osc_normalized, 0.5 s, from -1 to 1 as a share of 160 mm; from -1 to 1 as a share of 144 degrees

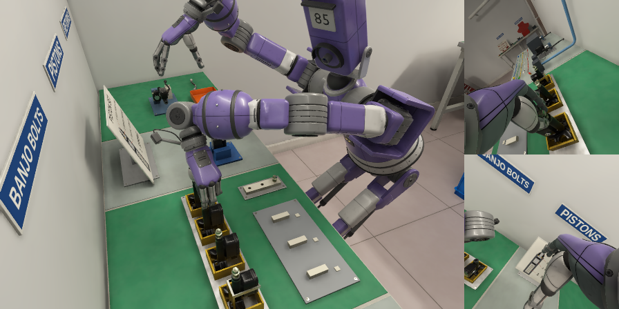R 587 -121 1182, 0 0 -100, 100 0 0, 96, tips 15 -12 123, 21 106 124, 4 106 125, -13 107 122. L 626 172 936, 0 0 -100, 15 -99 0, 7, tips 15 -36 124, 24 -62 126, 6 -55 126, -10 -40 66. Base. Camera 733 726 1491, -26 -76 -59, -94 35 -4

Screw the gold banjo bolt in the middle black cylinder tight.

[0.000, 0.000, 0.000, 0.000, 0.000, 0.000, -1.00, 0.000, 0.000, 0.000, 0.000, 0.000, 0.000, 0.000, 0.000, 0.000, 0.000, 0.000, 0.000, -0.008, 0.002, -0.003, -0.004, -0.001, -0.423, 1.00, 0.007, -0.069, -0.027, -0.005, 0.048, -0.010, 0.000, 0.034, -0.014, 0.000, 0.000, -0.019, 0.000, 0.000, 0.000]
